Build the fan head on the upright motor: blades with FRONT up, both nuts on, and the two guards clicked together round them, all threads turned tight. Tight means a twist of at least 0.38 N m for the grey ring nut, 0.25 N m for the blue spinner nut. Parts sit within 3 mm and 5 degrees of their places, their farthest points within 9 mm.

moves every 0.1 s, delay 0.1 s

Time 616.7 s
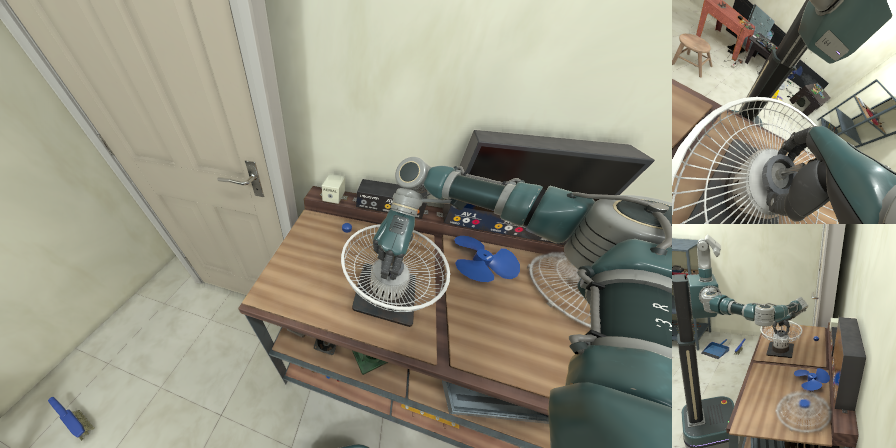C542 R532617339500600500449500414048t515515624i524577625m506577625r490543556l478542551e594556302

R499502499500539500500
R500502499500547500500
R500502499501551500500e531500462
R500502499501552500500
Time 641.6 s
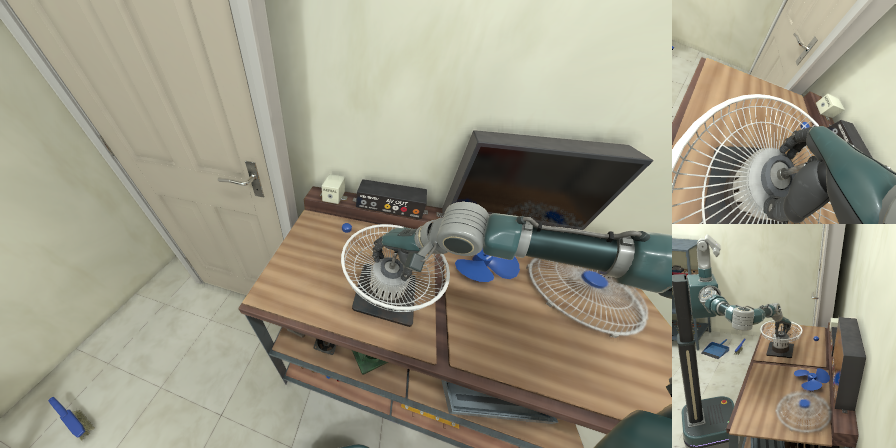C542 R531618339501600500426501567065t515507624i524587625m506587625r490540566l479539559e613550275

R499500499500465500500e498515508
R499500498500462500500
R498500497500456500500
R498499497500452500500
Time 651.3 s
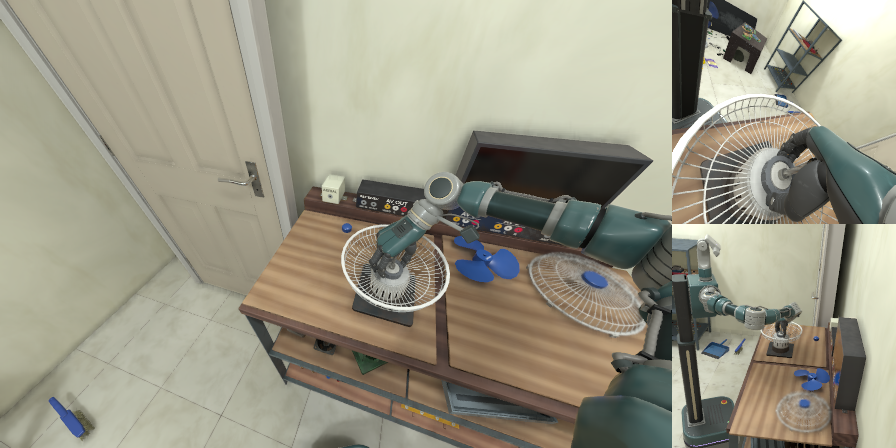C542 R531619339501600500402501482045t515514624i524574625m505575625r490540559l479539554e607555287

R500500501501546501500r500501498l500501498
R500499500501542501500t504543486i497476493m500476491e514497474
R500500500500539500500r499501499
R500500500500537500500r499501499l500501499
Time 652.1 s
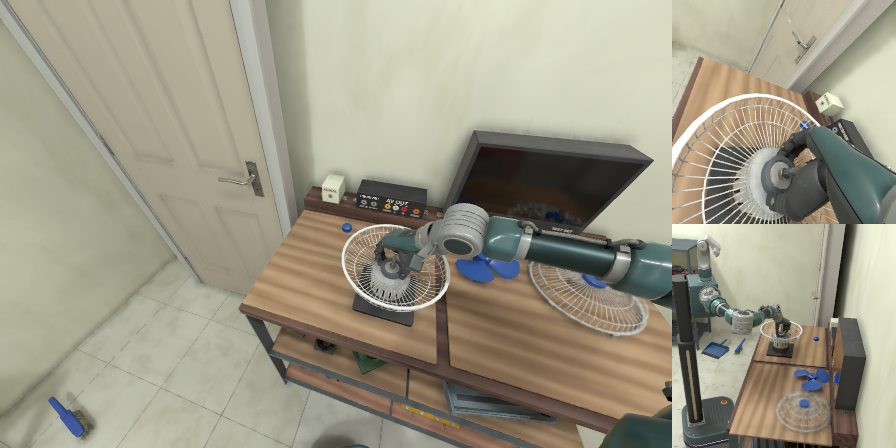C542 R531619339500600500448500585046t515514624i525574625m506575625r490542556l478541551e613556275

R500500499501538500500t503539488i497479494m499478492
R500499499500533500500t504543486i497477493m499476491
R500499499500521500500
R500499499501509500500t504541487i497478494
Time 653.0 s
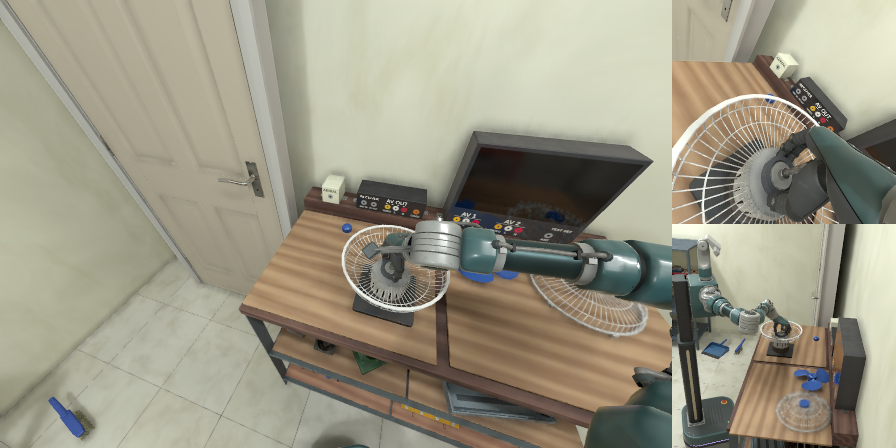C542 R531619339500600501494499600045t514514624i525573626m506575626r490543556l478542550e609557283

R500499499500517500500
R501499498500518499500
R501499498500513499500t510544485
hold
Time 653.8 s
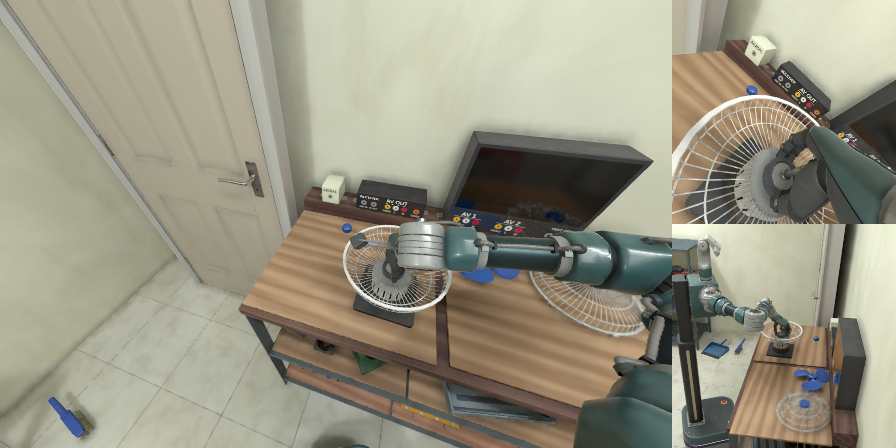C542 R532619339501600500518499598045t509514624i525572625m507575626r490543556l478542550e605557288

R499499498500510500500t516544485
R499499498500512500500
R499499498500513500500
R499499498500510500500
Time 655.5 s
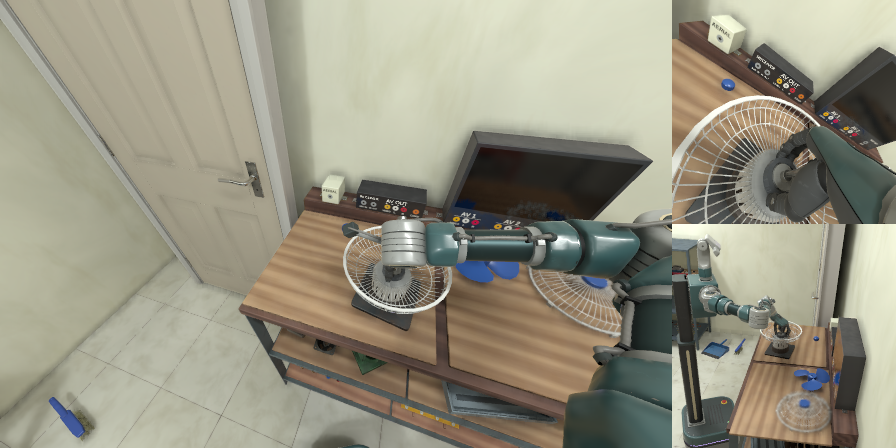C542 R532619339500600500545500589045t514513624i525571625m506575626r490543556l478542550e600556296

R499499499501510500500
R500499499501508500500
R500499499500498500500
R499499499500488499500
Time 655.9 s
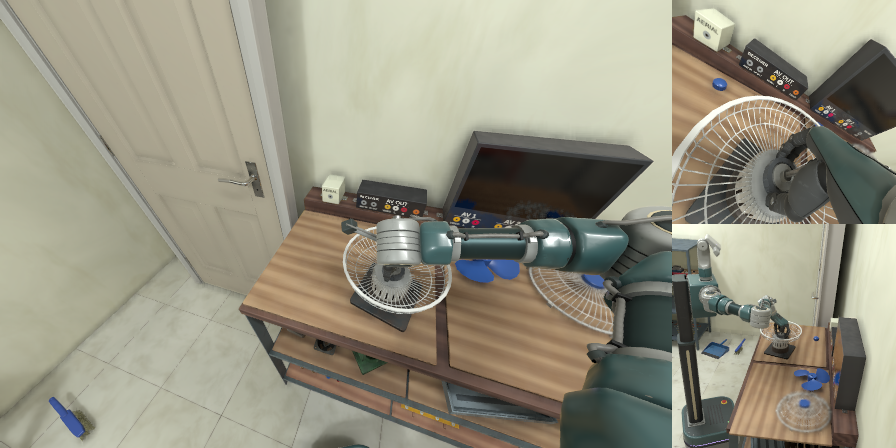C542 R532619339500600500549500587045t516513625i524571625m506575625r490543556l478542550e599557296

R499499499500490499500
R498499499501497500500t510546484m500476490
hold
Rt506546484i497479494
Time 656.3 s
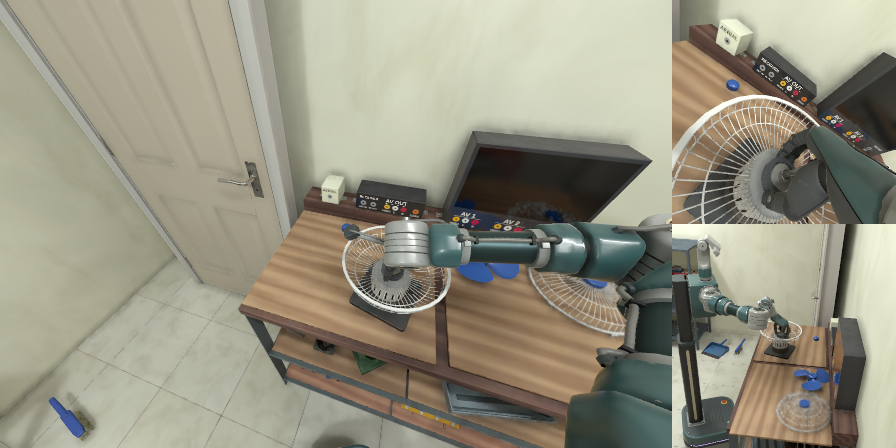C542 R532619339500600500539499592045t521513625i524572625m505573625r490543556l478542550e601557294

R498499499500503500500
R498499499500510500500
R499499500501517500500t505545485i497479494
R499499500501521500500
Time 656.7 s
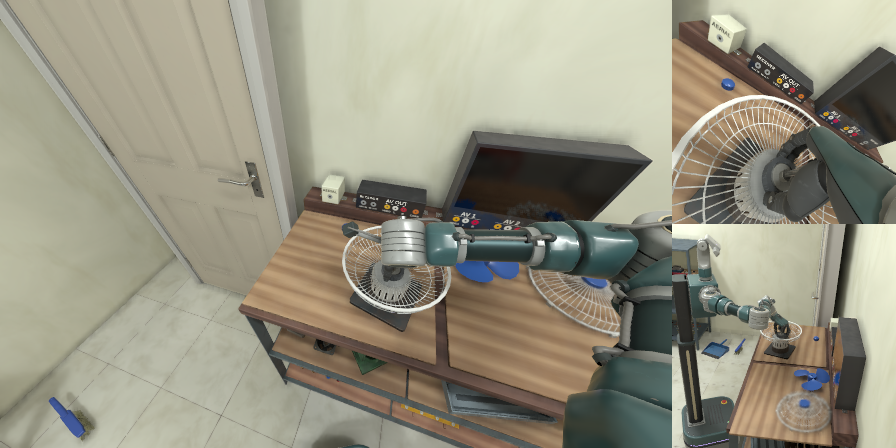C542 R532619340500600500550500587045t516513624i524571625m506575625r490543556l478542550e599557297

R500499499500520500500
R500499499500504500500t513546484i497481494m499474490
R500499498500490499500e508497492
R500499498501490500500t515546484
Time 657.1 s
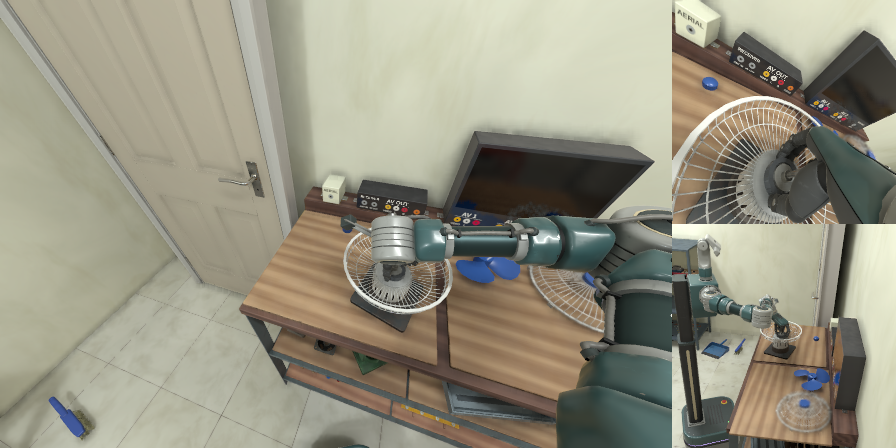C542 R532619339500600500554500584045t515513624i524571625m507575625r490543556l478542550e598557298

R499499499500497500500
hold
hold
R499499499501509500500
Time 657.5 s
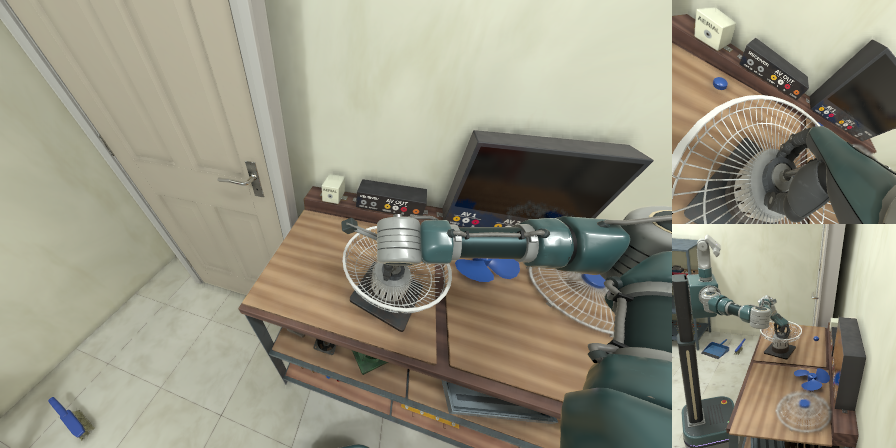C542 R532619339500600500551500586045t517513624i524572625m507575625r490543556l478542550e599557297

R500499499501517500500t509545485
R500499500500520500500
R500499499500518500500
R500499498500504500500t515546484
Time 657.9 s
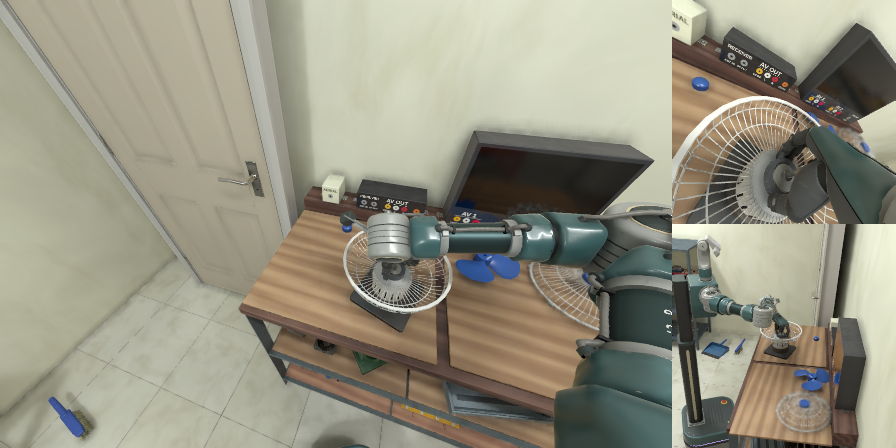C542 R532619340500600501569500572041t522516624i524569625m507575625r490543556l478542550e594558301

R499499497500489499500t504541486m498473489e508495493
R499499497500489499500t501540486
R499499497500496500500t497540486
hold
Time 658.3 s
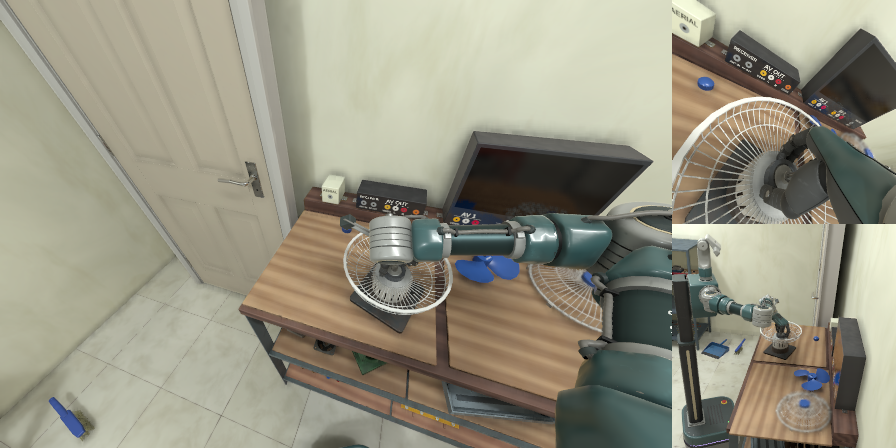C542 R532619340500600500561499579039t527517624i523569625m506574625r490543556l478542550e596557299

Rt494540486i498483495m500475489
R499499498500501500500
R500499498500510500500t493540486
R500499498500520500500t492540486
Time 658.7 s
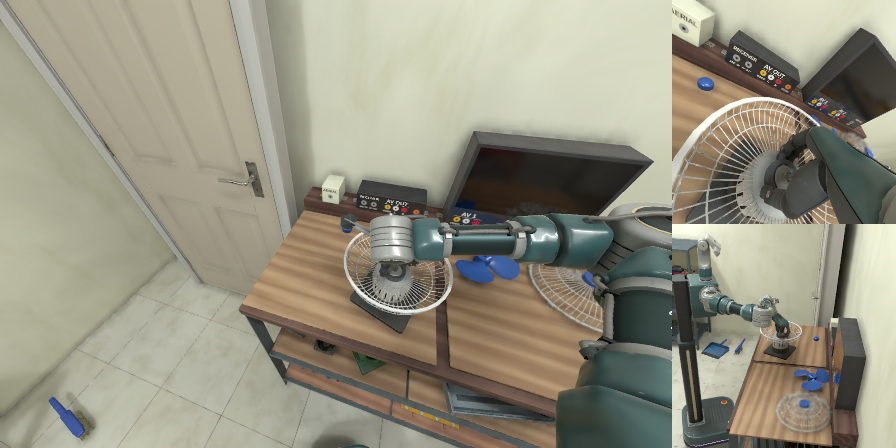C542 R532619340500600501566500576040t524517624i524569625m507574625r490543556l478542550e595557300

R501499497500525500500e485501513
R501499497500522500500e487492511
R501499497500505499500i498486496
R500499497500489499500
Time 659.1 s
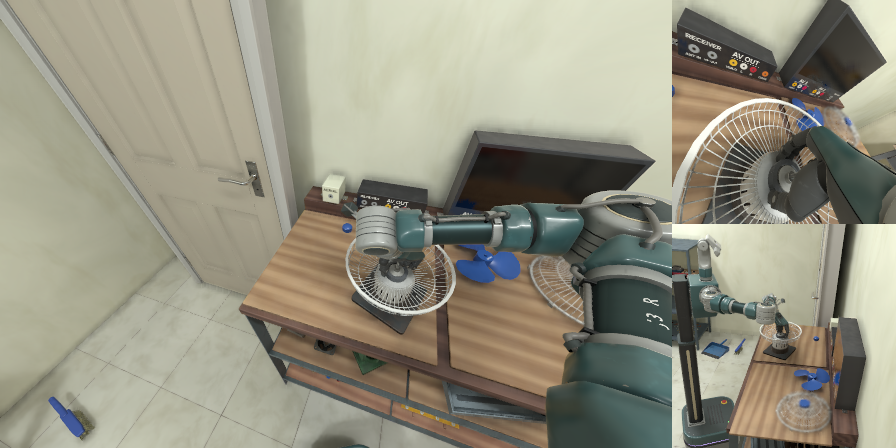C542 R533619339500600501582499558040t514517624i524568625m508576625r490543556l478542550e591556304

R499499497500489500500
hold
R499499498
hold
Rt500531492i499490498m498479493
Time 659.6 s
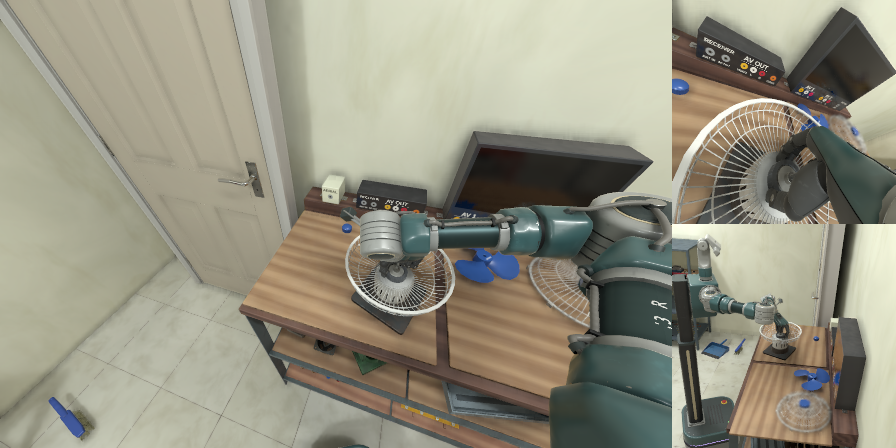C542 R533619340500600501576499565040t517516624i524567625m507575625r490543556l478542550e592555303

Rt500511498i500497499m499492498
R500499498499499500500t500499500i500501500m501500500
Rt500499500i500502500m501501500
R499499498500499500500t500499500i499502500m500502500
Rt499499500i499502500m500502500
R499499498500499499500t499496500i499507500m500505500r500499501l500499501
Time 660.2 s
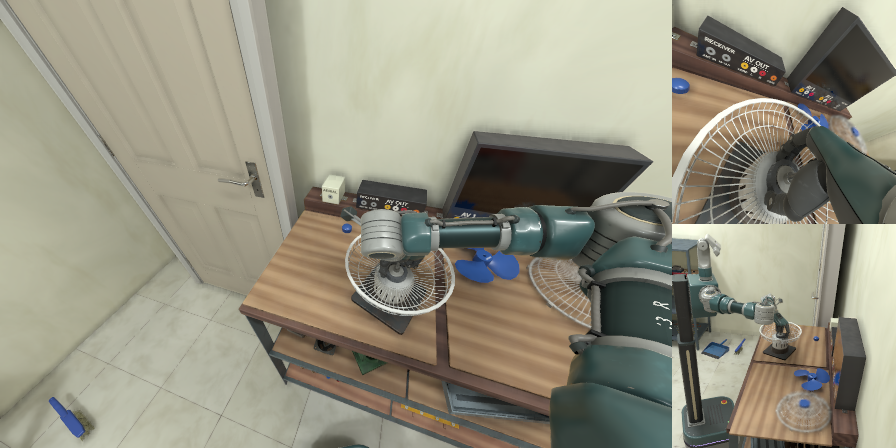C542 R533619340500600501575500566046t518514624i524570625m507578625r490543556l478542550e592555303

Rt498492500i500515500m500510500r500499502l500499503
R499499499500499500500i500517500m499510500r500498506l501497504
Rt499496500i500510500m499505500r500499504l501498506
Rt499499500i500503500m499500500r500499507l501499503
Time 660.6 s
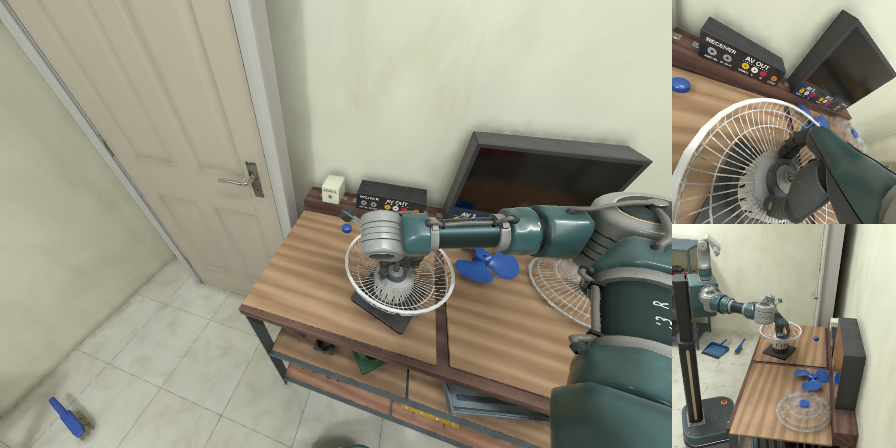C542 R533619340500600500574499567066t516507624i524586625m507588626r490541560l478539554e592555303

R499499499500499500500t499501500i500499500r500499505l500500502
Rl500500502
R499494498r500500502
R499487498r500500501l501500502
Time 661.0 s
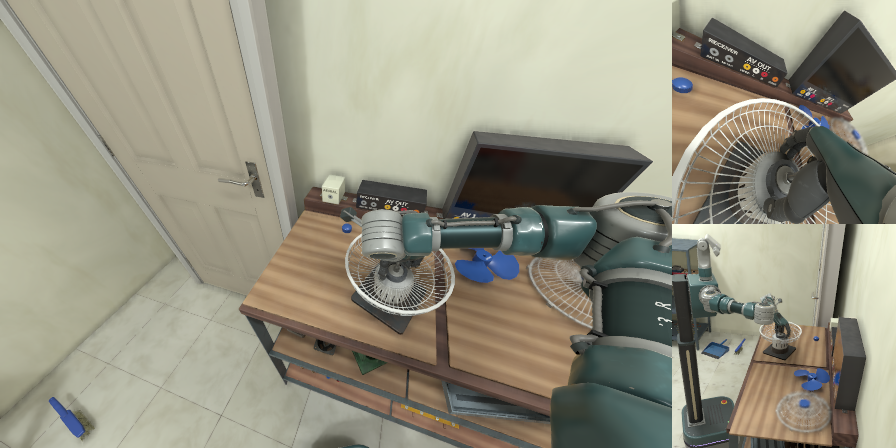C542 R533619340500600500574500567065t515507624i524587625m506587626r490540565l478539557e593555302

R499475499l501500502e503487496
R498465499e501481496
R498460498e502474494
R499461498e500470493
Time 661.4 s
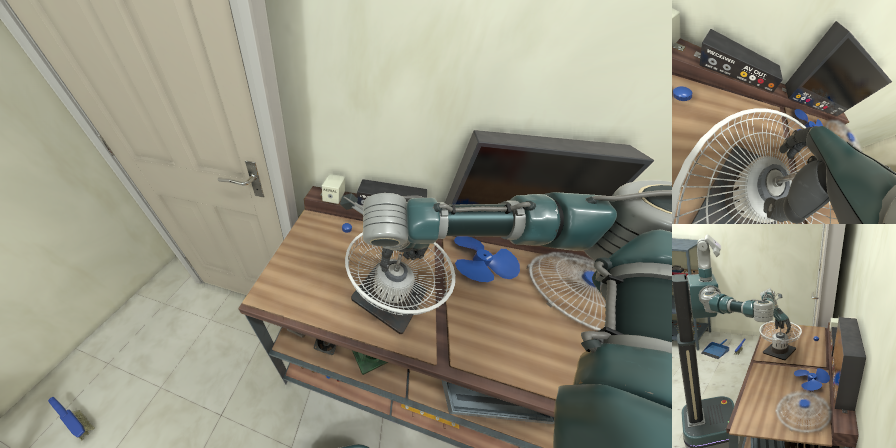C542 R533606340500600501574499567065t515507624i524587625m506587626r490540566l479539559e593546301

R499471499e501475493
R499483499e500484495
R499492499
hold
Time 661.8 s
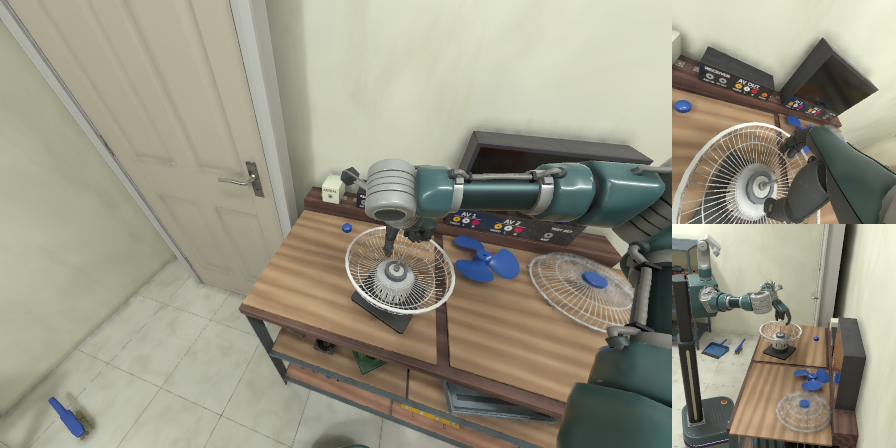C542 R533596340500600500574499567065t515507624i524587625m506587626r490540566l479539560e593538299

hold
hold
Rt500499500i500501500m500499500
Rt500495501i498506501m499488496
Rt500489500i495513500m499466479
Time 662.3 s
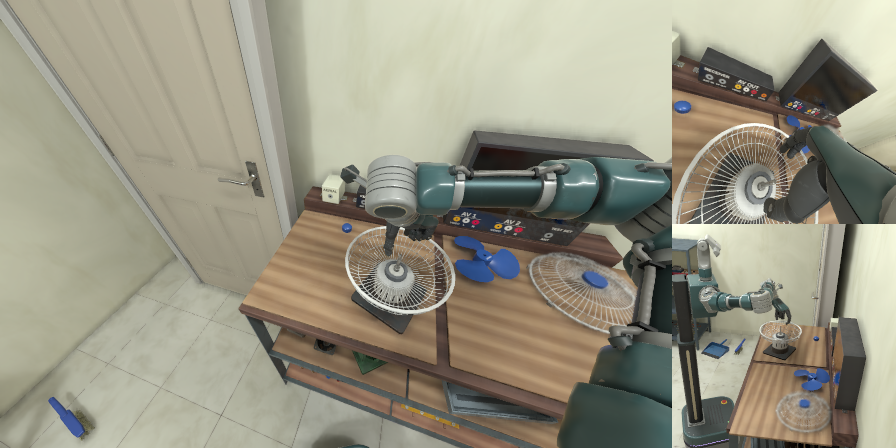C542 R533596339500600500574499567066t515505625i523589626m506584625r490540566l479539560e593538299

Rt500484499i494515499m500461461
Rt500486498i493512498m500472459
Rm501489474
Ri498502499
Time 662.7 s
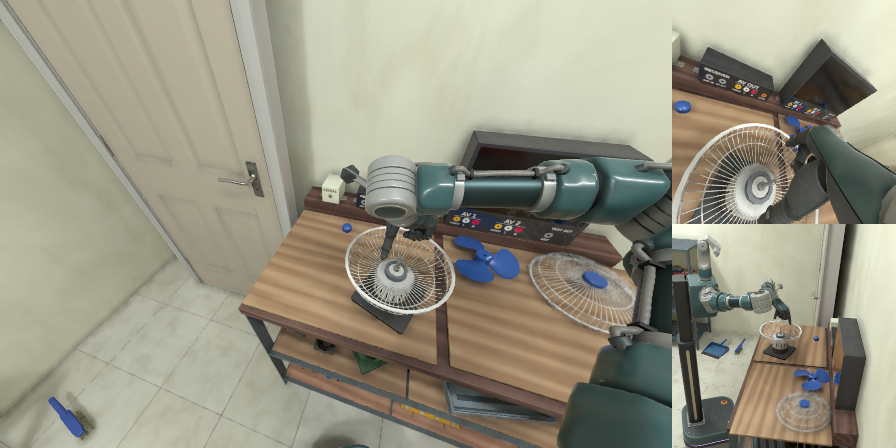C542 R533596339500600500574499567071t515489623i515605624m506544581r490540566l479539560e593538299

Rm500499494
Rm500500495
hold
hold
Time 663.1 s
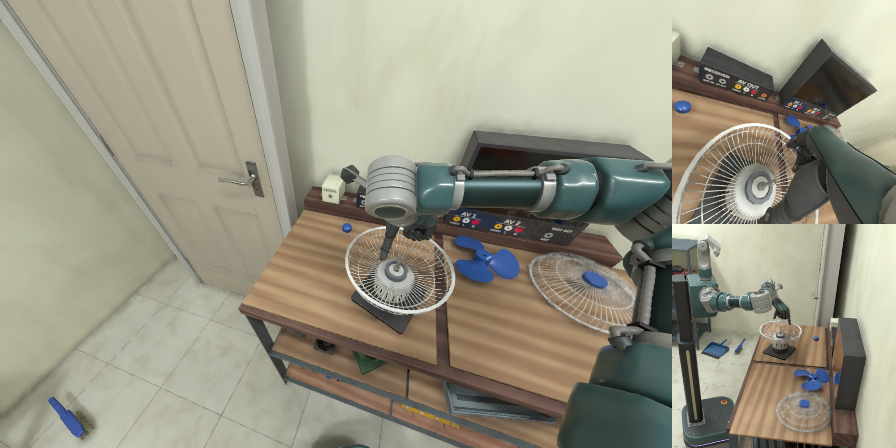C542 R533596339500600500574499567070t515488623i515603625m506543574r490540566l479539560e593538299

hold
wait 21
R502499500500498500500t500508502i500497501
R508500502499495499500t500514502i500491501
R516500504498491498500t500516501i500488501
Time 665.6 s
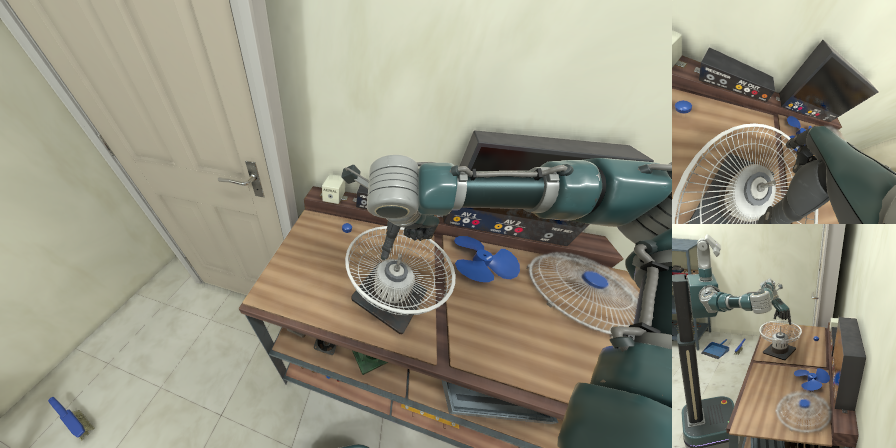C542 R535596340501600500571499570062t515495625i515599626m506543574r490540566l479539560e595539297

R523500507498487497500t500511500
R528500509498484496500t500508499i500496498
R530501509497483496500i500494499
R531501509497483496500t500507500i500497500
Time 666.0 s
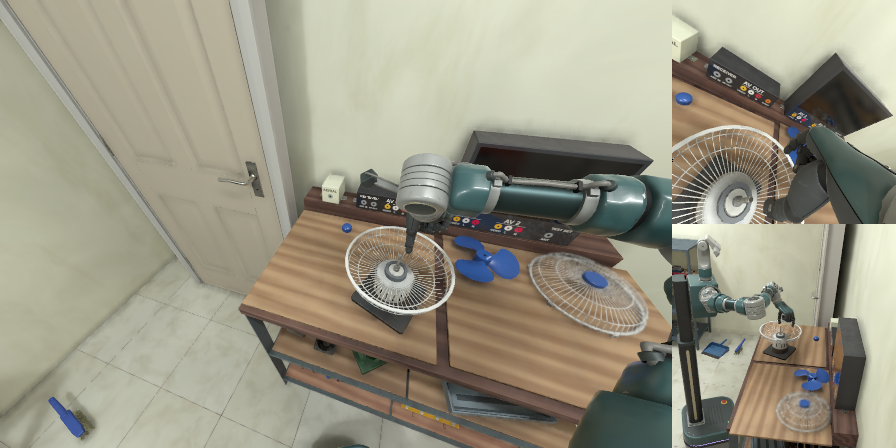C542 R546596344506600496554500584043t515508624i515589625m506543574r490540566l479539560e604544288

R531501509498482495500t501519499i501483500m500500498r500500498l500501498e521512471
R530501509499482495500t500502500i500498500m500501500r499500500l500501500e519511471
R530501509499482495500t500495500m500500501r500500501e517513472
R531501509499482495500r500500501l500500501e515512472
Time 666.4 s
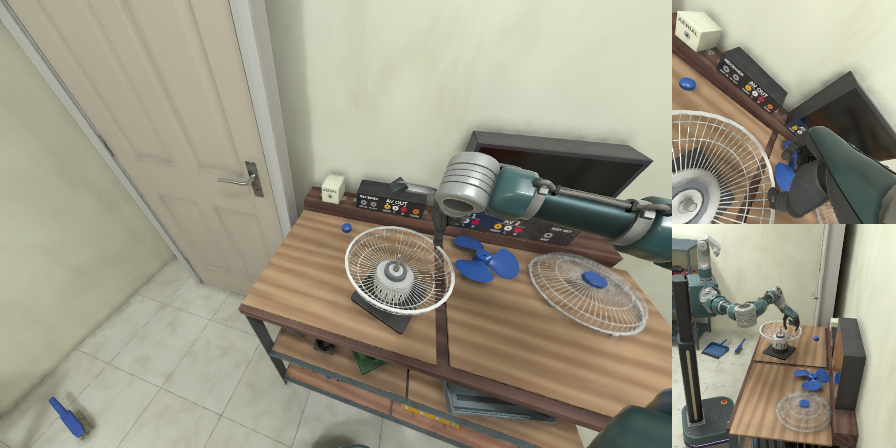C542 R560597349515599496529500596034t515514624i516582626m506544574r490540566l479540559e612549276

R531501509499483495500e513512474
R530500508500483495500
R530501508500482494500
R531501508500482494500
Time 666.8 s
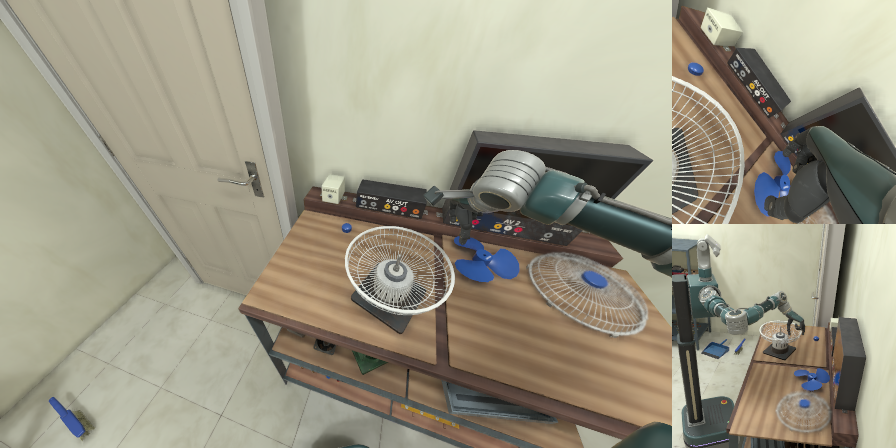C542 R574597354523597500503500600040t515509624i515584626m506543575r490540566l478540559e617554266

R531501509500482495500
R530501508501482495500
R529502508502482495500
R528506507502482494500
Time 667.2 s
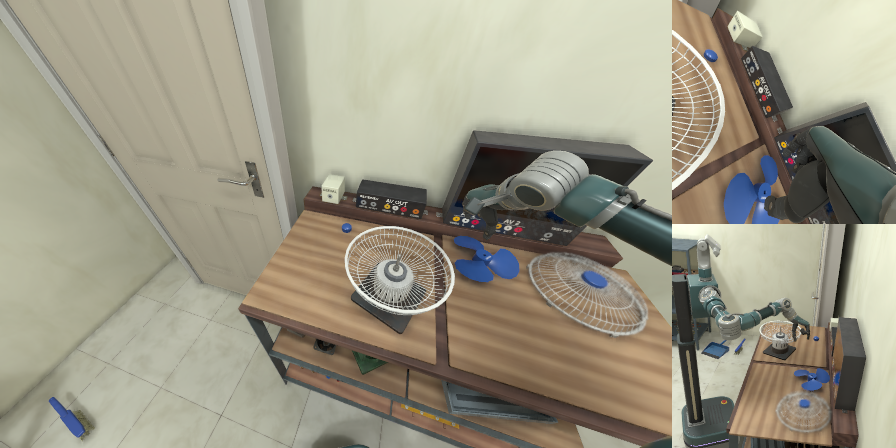C542 R588598358529595507476500597040t515509624i515584626m506543575r490540566l478540559e619558258

R526510506502483494500
R523515505502483495500
R520519505502482495500
R517524504503482495500
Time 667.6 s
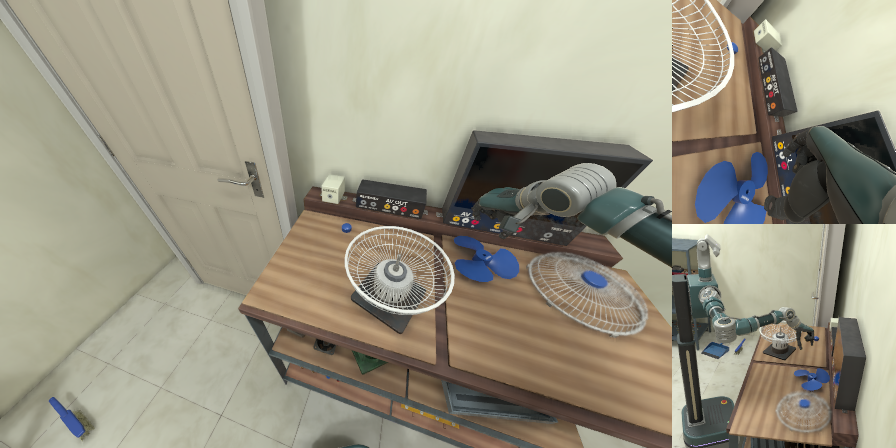C542 R599605362533593518451500587040t515509624i515584626m506543575r490540566l478540559e620561254

R516527503504482495500
R515528503503482496500
R515529503503482496500
R514529503504482496500
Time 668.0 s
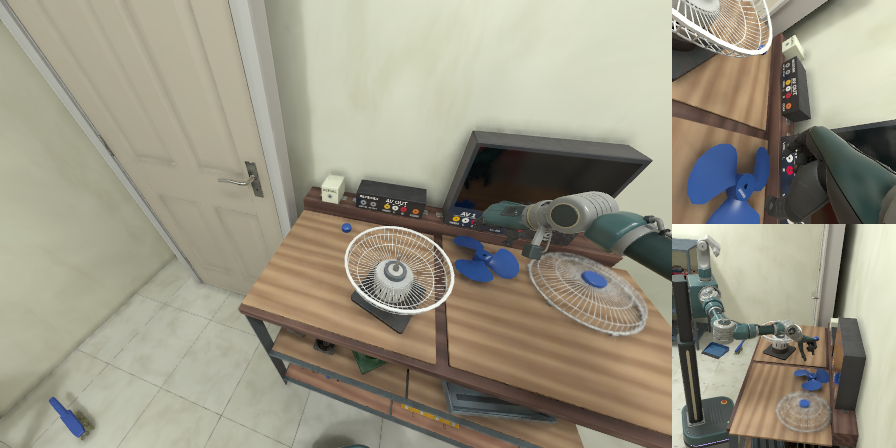C542 R606617364531590531430500571040t515509624i515584626m506543575r490540566l478540559e620561253

R514529503504482496500
R514529503504484497500
R512529502504487497500
R506523501503492498500
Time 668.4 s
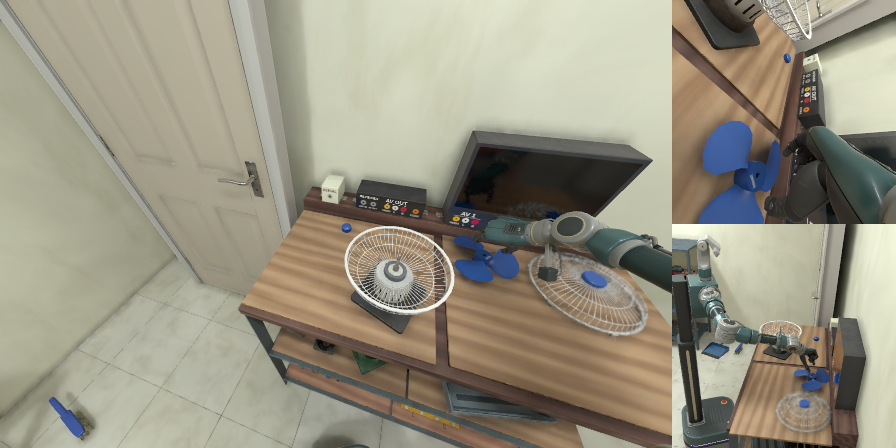C542 R612631367527586543415500553040t515509624i515584626m506543575r490540566l478540559e619561258

R501515499501496499500
R499507498
hold
hold
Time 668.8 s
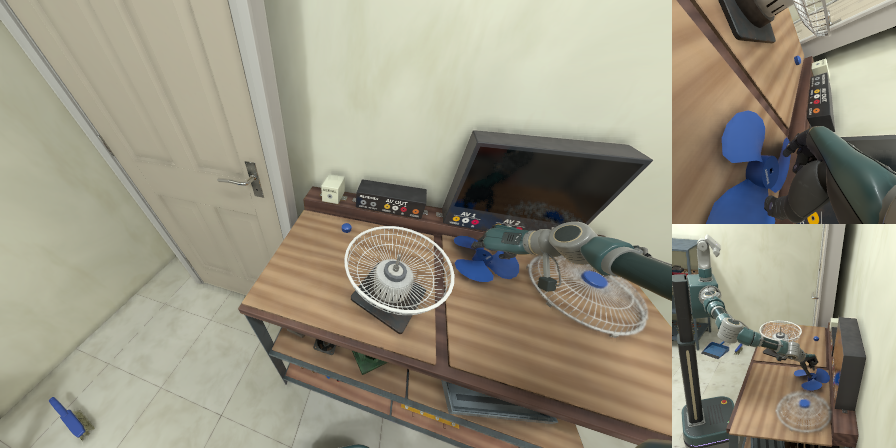C542 R613635367526586544413500550040t515509624i515584626m506543575r490540566l478540559e618561260

hold
hold
hold
R497498499
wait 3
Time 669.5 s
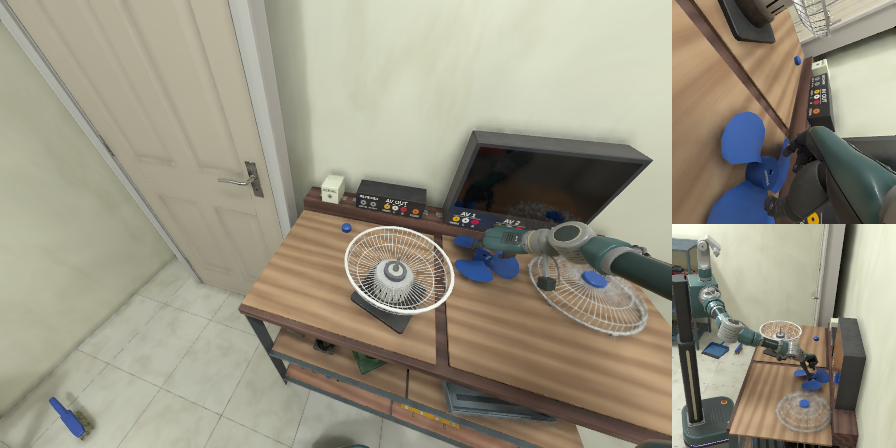C542 R612635367526586544413500550040t515509624i515584626m506543575r490540566l478540559e618561260

R498501498
R498504497
R499509497
R499511497t500504500i500498500
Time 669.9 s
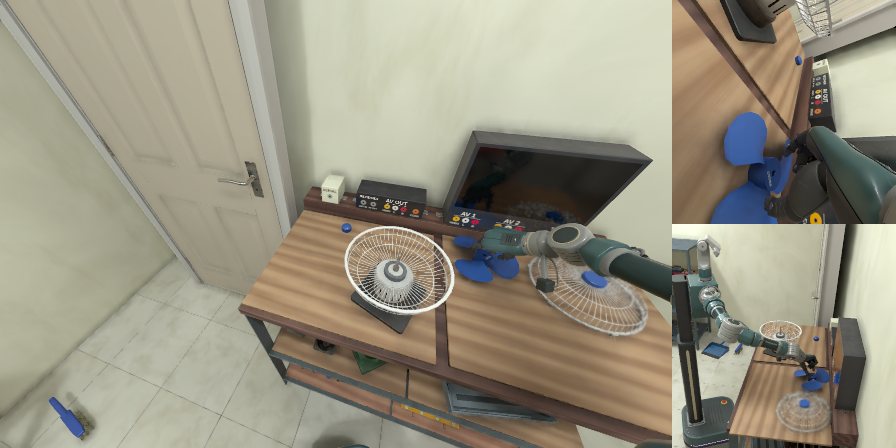C542 R612637367526586544413500550040t515509624i515584626m506543575r490540566l478540559e618561260

R498510498t500506500i500496500
R498506499i500496500
R499503499t500504500i500495500
Rt500503500i500495500
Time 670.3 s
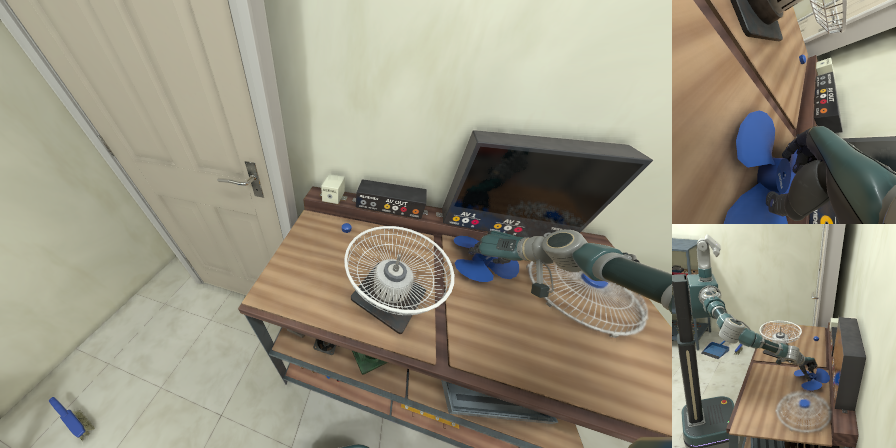C542 R612641366526586544413500550032t515515624i515580626m506543575r490540566l478540559e618562262

R499498498t500503500i500495500
Rt500503500i500495500
Rt500504500i500495500
Rt500504500i500495500
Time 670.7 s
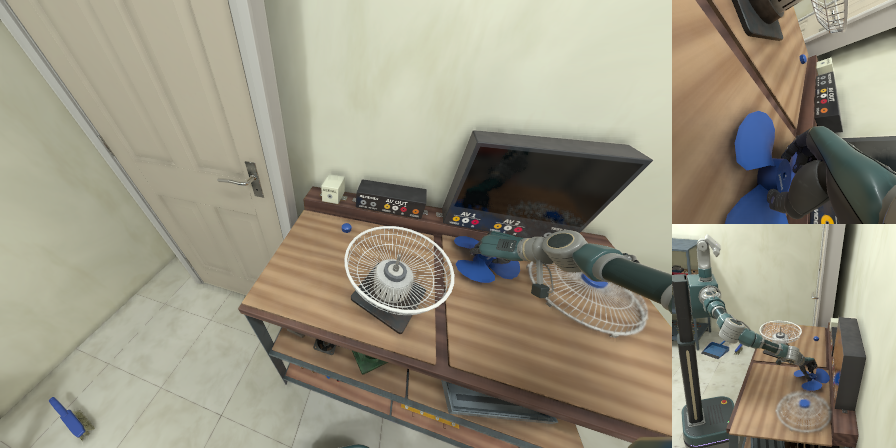C542 R612641366526586544413500550026t515518625i515575626m506543575r490540566l478540559e618562262

Rt500505499i500495499m500500499
Rt501514498i501485497m500500497r500500497l501500498
Rt502523494i503477493
Rt502526494i503475493m500500497r500500497l501500497
Rt502527493i503474492m500500497r500500497
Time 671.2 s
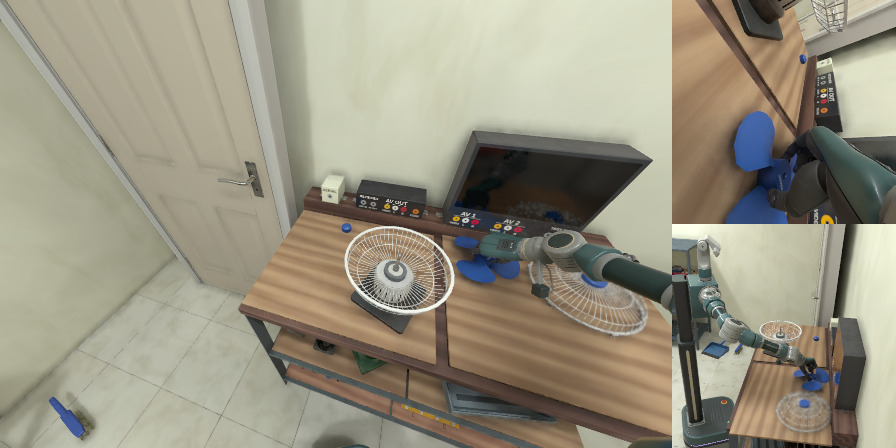C542 R612641366526586544413500550024t515519624i516572625m506543572r490540564l479540558e618562262

Rm500500497r500500497l500500498
R499493498500498500500m500500497r500500497l500500498
R499486498500495500500m500500497r500500497l500500498
R499477498501492500500
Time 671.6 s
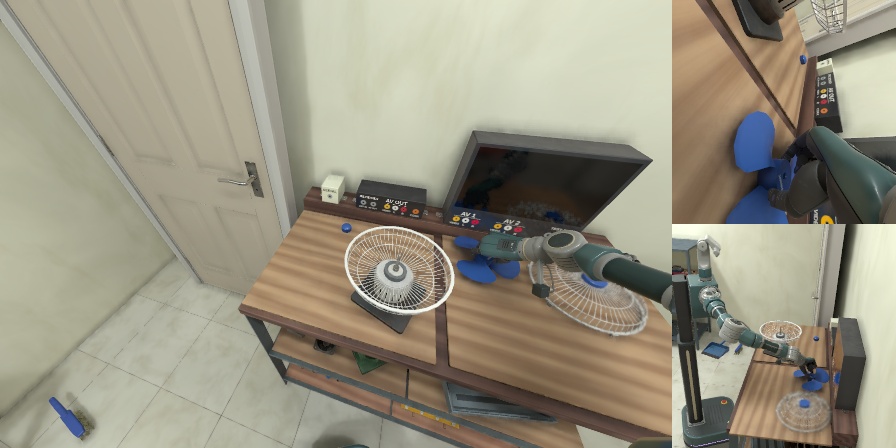C542 R612640366525586545412500548023t515519624i515572625m506543568r490540560l479540555e618562261

R499472498501489500500m500500497r500501497l500501498
R499476498500490500500
R499483499500494500500
R499491499500497500500m500501498r500501499l500501498
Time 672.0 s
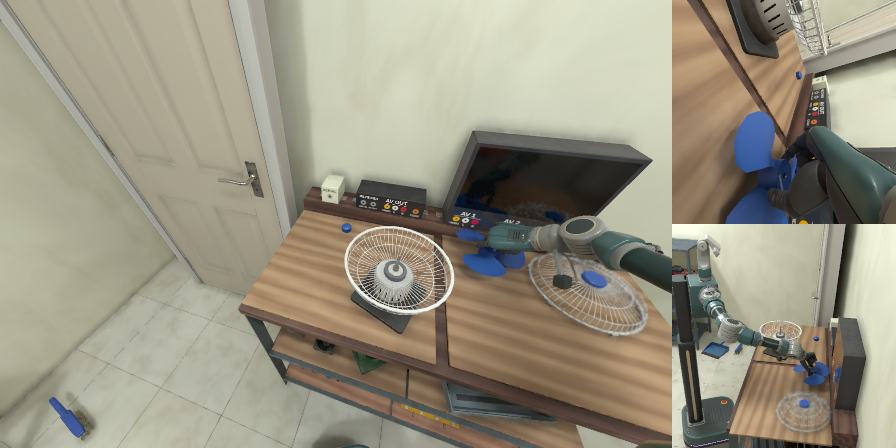C542 R612630366518586549407499536023t515519624i515572625m506543565r490541558l478541553e618561260

hold
hold
Rm500501499r499501499
hold
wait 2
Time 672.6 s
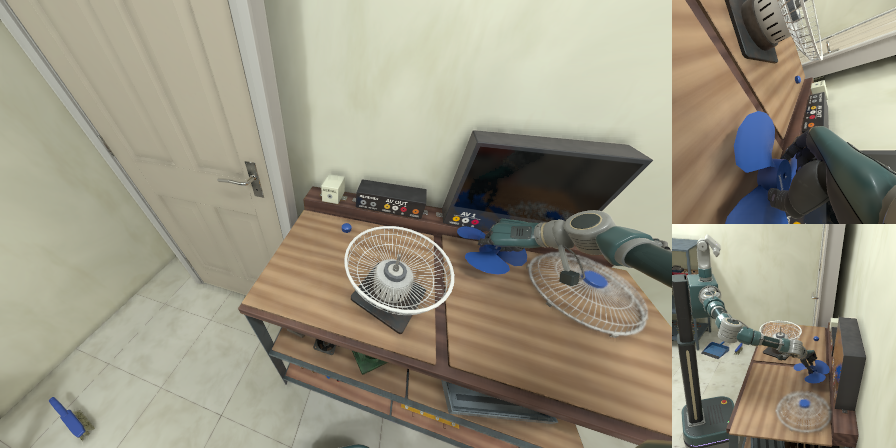C542 R612629366517586549406499534024t515519624i515572625m506545563r490542556l478541551e618561260

R499499499
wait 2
R499499498
hold
R498496498500499499500
R497490498500498499500
R493479496500495500500
R489467494500492500500
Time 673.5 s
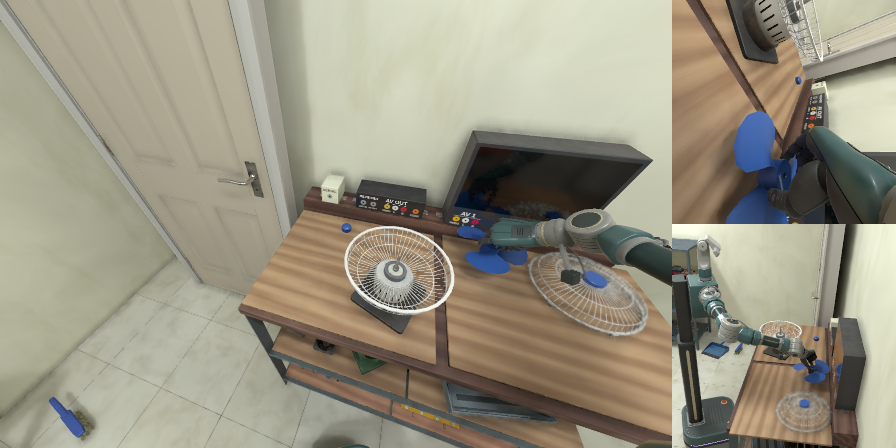C542 R612626366517586549405500532024t515519624i515572625m506545563r490542556l478541551e619561259

R486458493500490500500
R484453493500488500500
R479454491499487500500
R472458488499486500500
